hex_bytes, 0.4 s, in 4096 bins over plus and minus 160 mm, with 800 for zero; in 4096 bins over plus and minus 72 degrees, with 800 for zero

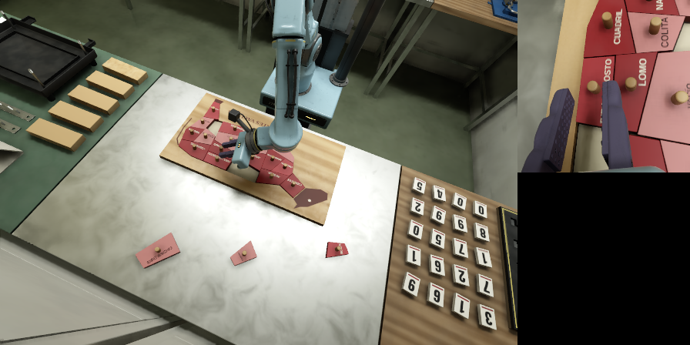R -35 612 422, -81 57 15, 18 0 98, 25. Base. Camera 697, 9 87 48, 99 -10 0

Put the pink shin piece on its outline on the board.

72C3175F29697116D5A55800800800
